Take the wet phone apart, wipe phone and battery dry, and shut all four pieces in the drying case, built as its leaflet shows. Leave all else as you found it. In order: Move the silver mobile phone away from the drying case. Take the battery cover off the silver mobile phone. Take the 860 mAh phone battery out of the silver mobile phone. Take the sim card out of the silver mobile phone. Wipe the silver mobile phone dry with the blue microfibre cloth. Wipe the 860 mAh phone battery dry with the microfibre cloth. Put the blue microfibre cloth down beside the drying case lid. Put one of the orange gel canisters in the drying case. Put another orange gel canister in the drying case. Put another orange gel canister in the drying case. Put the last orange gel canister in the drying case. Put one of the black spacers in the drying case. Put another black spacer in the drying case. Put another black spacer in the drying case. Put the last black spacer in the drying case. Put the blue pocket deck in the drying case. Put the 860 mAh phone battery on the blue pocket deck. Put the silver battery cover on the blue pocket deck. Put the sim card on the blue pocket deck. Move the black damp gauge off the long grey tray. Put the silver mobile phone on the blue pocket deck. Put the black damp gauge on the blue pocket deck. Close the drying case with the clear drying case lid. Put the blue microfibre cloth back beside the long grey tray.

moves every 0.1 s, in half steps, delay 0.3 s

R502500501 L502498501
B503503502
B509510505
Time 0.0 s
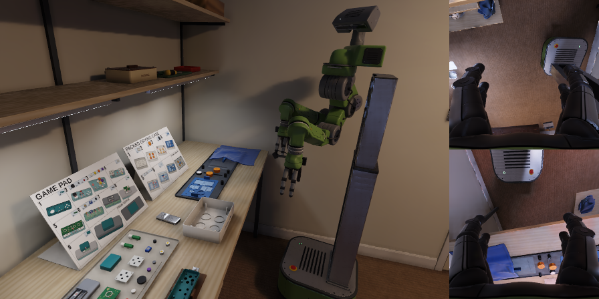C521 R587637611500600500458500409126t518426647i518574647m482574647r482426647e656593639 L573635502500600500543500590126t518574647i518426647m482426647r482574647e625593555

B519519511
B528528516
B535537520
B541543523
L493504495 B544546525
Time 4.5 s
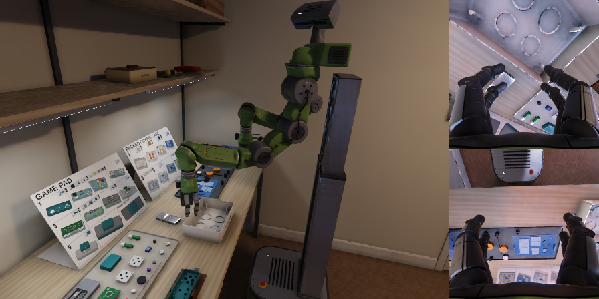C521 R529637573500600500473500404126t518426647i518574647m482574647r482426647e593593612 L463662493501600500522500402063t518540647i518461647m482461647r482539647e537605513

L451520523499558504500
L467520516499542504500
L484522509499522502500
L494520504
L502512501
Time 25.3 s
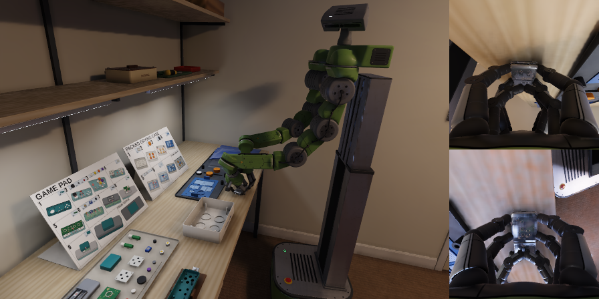C521 R531681581500600500587500451040t518472646i518528646m482528646r482472646e599604615 L524679568526584548413500549039t518527647i518472646m482494641r482507641e583613534

R504468506 Li500525492m500504498
R503468503
R504478501
R503488503501500498500
hold
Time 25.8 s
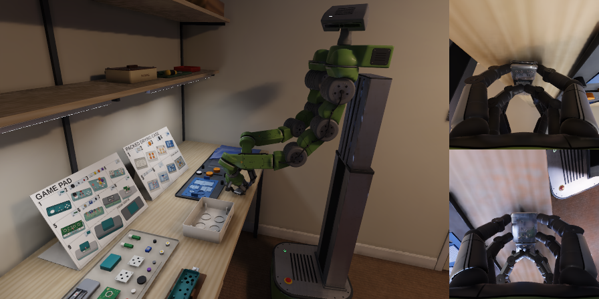C521 R532676583500600500587500451040t518472646i518528646m482528646r482472646e602603617 L524679568526584547413500549039t518527647i518472646m482494641r482507641e583613534

R500498500
hold
R502500505500504500500
R508500531500520500500
R514502560500540500500
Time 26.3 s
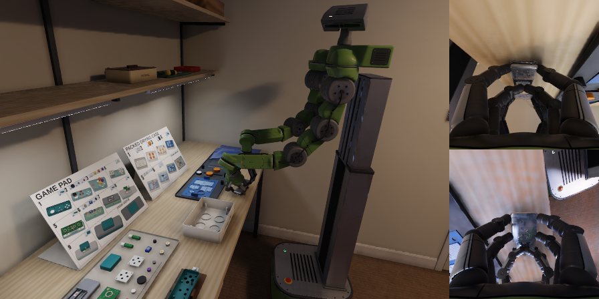C521 R533674583501600500587500451040t518472646i518528646m482528646r482472646e601603616 L524679568526584547413500549039t518527647i518472646m482494641r482507641e583613534

R520502586500558500500
R522504599500570500500
R522504606500574500500 L502500501
R522504606502574501500
R522504604502572501500
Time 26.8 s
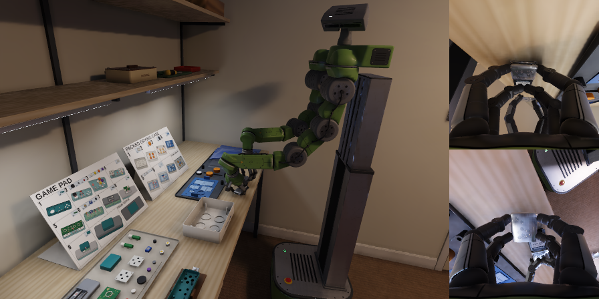C521 R536675600501600499561499421040t518472646i518528646m482528646r482472646e609606623 L524679568526584547413500549039t518527647i518472646m482494641r482507641e583613534

R522504604503572499500
R521504601503572499500e522502516
R519506594503570499500e519500513
R515516569502550501500e510504508
R512526543502528501500e504506506
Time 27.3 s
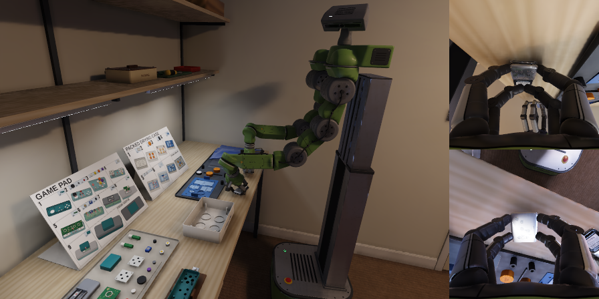C521 R541676627500600499499499400040t518472646i518528646m482528646r482472646e618608630 L524679568526584547413500549039t518527647i518472646m482494641r482507641e583612534

R506524519502512501500
R502516507
hold
hold
hold
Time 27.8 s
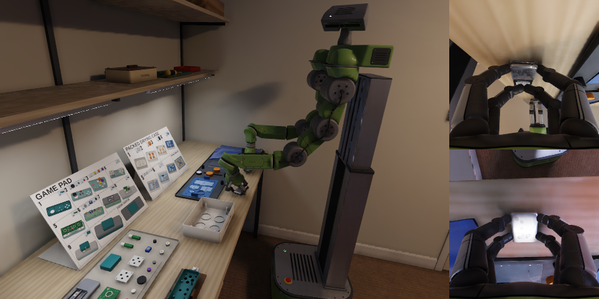C521 R543681638500600499473499404040t518472646i518528646m482528646r482472646e620609631 L524679568526584547413500549039t518527647i518472646m482494641r482507641e583612534

Rt500506499i500490498m500491498r500510498
R501500498t500499500i500499500m500499500r500501500
Ri500501500m500501500r500499500
Rt500499500i500502500m500501500r500499500
R502500501t500499500i500502500m500502500r500498500
Rt500498500i500503500m500503500r500498500
Rt500493500i500507500m500507500r500493500
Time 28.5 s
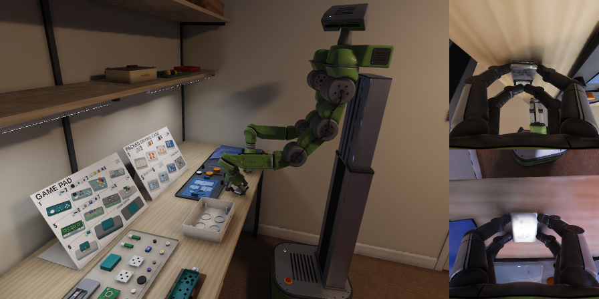C521 R543681638500600500473500404044t518470646i518530646m482530646r482470646e620609631 L524679568526584547413500549039t518527647i518472646m482494641r482507641e583612534

Ri500508500m500506500r500491500
Ri500508500r500491500
Ri500506500r500493500
R502490501
R502470501
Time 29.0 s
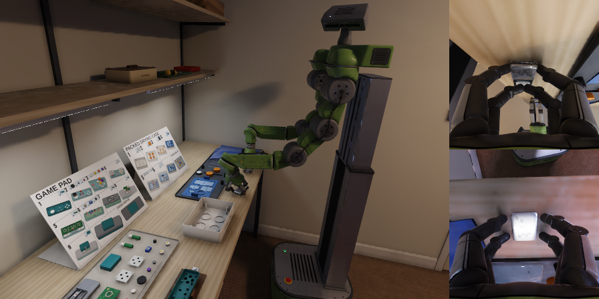C521 R543681638500600500473500404058t518464647i518537646m482536646r482463646e620609631 L524679568526584547413500549039t518527647i518472646m482494641r482507641e583612534

R502454501i500498500r500502500
R501448498r500504500
R501456498i500497500
R500468500
R502480501
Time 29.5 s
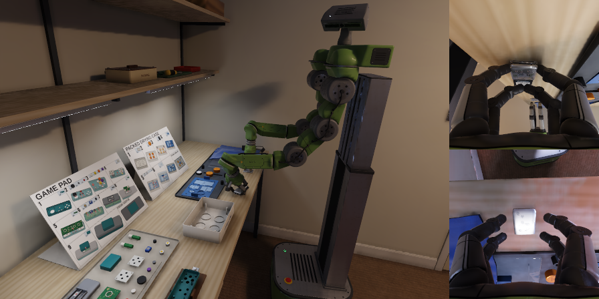C521 R543673638499600500473500404060t518463647i518539646m482537646r482461646e621607631 L524679568526584547413500549039t518527647i518472646m482494641r482507641e583612534

hold
hold
hold
hold
hold
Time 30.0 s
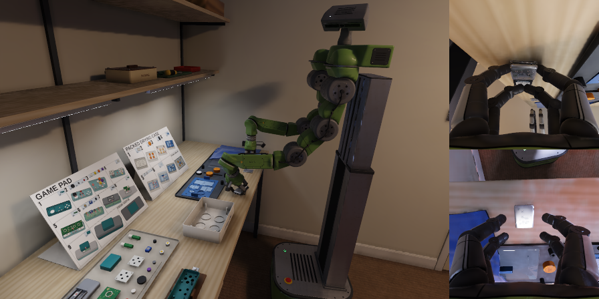C521 R543669638500600500473500404059t518463647i518538646m482537646r482463646e620606631 L524679568526584547413500549039t518527647i518472646m482494641r482507641e583612534

R501500498
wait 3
Rt500498501i500501501m500502501r500498501
Rt500489503i500510503m500511503r500490503
Rt500478503i500523503m500524503r500477503
Rt500468499i500531500m500531500r500469500
Rt500477498i500527497m500527497r500473497
Rt500485497i500516497m500516497r500484497
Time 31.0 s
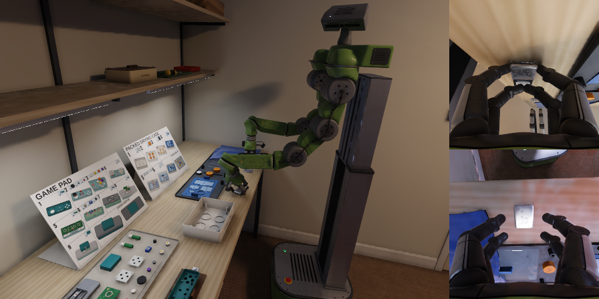C521 R543669638500600500473500404071t518456649i518543648m482543648r482457648e620606631 L524679568526584547413500549039t518527647i518472646m482494641r482507641e583612534

Rt500492498
Rt500495499
Rt500499500
hold
R497500484500490500500t500508500i500494500m500494500r500506500
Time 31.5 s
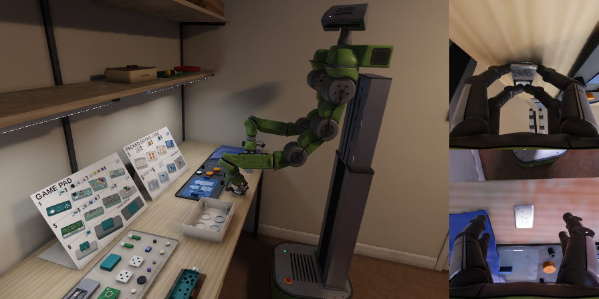C521 R543669638500600500473500404126t518426647i518574647m482574647r482426647e620606631 L524679568526584547413500549039t518527647i518472646m482494641r482507641e583612534

R491502454500470500500t500513500i500488500m500489500r500511500
R486504427500452500500i500489500m500488500r500512500
R482504408500440500500t500509500i500489500m500489500r500511500
R479504399498434499500t500506500i500489500m500489500r500511500
R478504394498432499500t500505500i500489500m500489500r500511500
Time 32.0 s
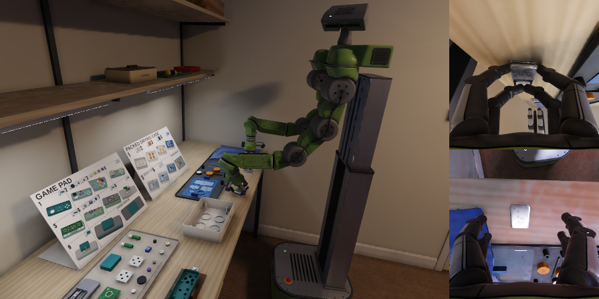C521 R542669631500600500487500401115t518435647i518565647m482566647r482434647e618606630 L524679568526584547413500549039t518527647i518472646m482494641r482507641e583612534

R477504394498430499500t500505500i500489500m500489500r500511500
R478506394497430501500t500506500i500489499m500489499r500511499 Lt500482494m500503498r500497498
R478504394497432501500t500507500i500489495m500489494r500511494
R478504394497432501500t500508499i500488489m500488489r500512489
R479506405497438501500t500509498i500487485m500487485r500513485 Li499526492m500504498r500496498
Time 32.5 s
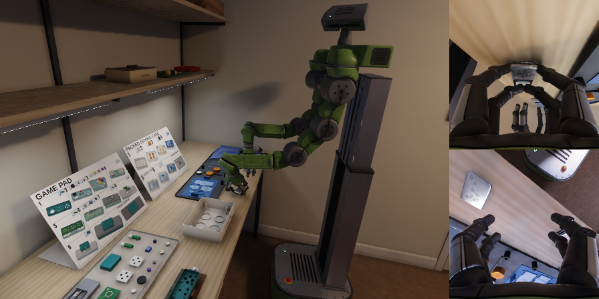C521 R536671605501600501547500412089t518445647i518550647m482550647r482450647e609605624 L524679568526584547413500549039t518527647i518472646m482494641r482507641e583612534

R484512426498450499500t500509495i500489488m500489489r500511489
R492514452497468501500t500509492i500495494m500496494r500504494
R497518478497486501500t500509488i500497498m500497498r500503498
R502516494t500511489i500497500m500497500r500503500
Rt500510492m500497500r500503500
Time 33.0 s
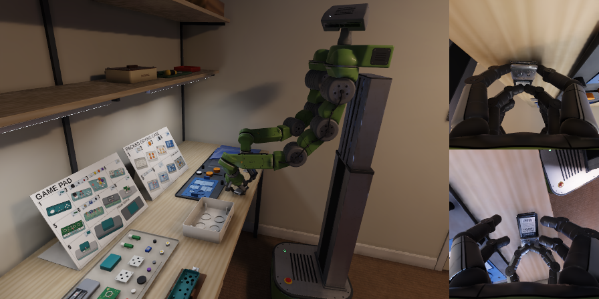C521 R530674581501600501585499448056t518458644i518530631m482530631r482470631e598602614 L524679568526584547413500549039t518527647i518472646m482494641r482507641e583612534

Rt500503502i500496499m500496499r500504499
Rt500495504i500499500m500499500r500501500
Rt500499499
Rt500502495i500501500
Rt500504496
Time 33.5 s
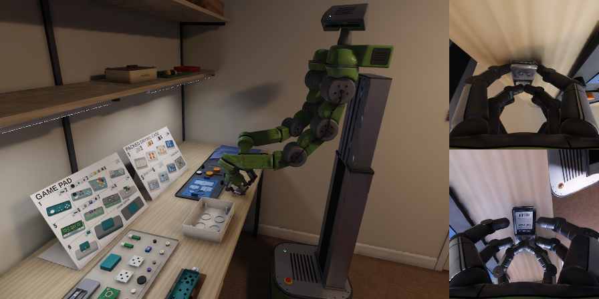C521 R530676579501600500587499450040t518470634i518526630m482526630r482474630e598603614 L524679568526584547413500549039t518527647i518472646m482494641r482507641e583612534

Rt500503499
hold
hold
Rt500501500
hold
hold
